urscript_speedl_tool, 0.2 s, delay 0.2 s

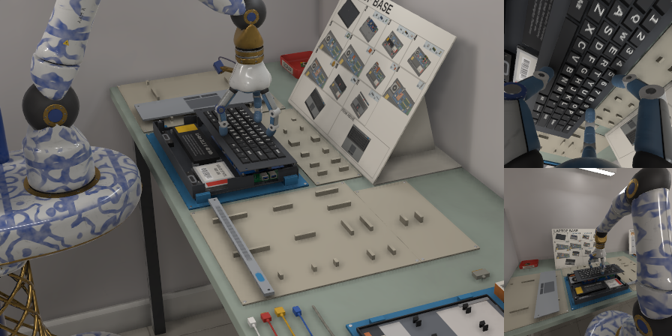R -25 758 1656, 0 100 -1, 94 1 33, 89, tips 0 -64 146, 38 27 146, -38 27 146. Base. Camera 832, -1 46 89, 100 3 0

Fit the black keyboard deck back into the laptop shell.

speedl(in_tool([0.030, 0.004, 0.036, 0.00, 0.00, 0.00]), a=5)
rq_move(123)
set_thumb([0.000, 0.000, 0.000])
set_index([0.000, 0.000, 0.000])
set_middle([0.000, 0.000, 0.000])
set_base([0.000, 0.000, 0.00])
